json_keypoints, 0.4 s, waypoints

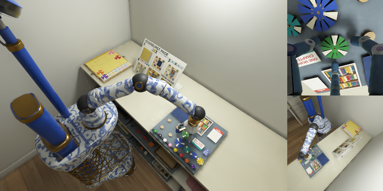R 427 -472 43, 1 0 -100, 78 63 0, 70, tips 0 -43 146, 37 21 146, -37 21 147. Base. Camera -65 -592 983, 42 45 -79, 73 -69 0
{"arm": {"points": [425.8, -471.9, 163.1, 392.0, -500.4, 42.9, 461.4, -443.9, 43.3], "thumb": [0.0, -42.8, 146.5], "index": [37.2, 21.2, 146.4], "middle": [-37.1, 21.2, 146.5]}, "base": [0.0, 0.0, 0.000]}

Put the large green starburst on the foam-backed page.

{"arm": {"points": [426.1, -471.7, 162.9, 400.3, -493.9, 42.8, 453.8, -450.4, 43.1], "thumb": [0.0, -30.3, 146.5], "index": [27.0, 15.1, 146.4], "middle": [-27.0, 15.1, 146.5]}}
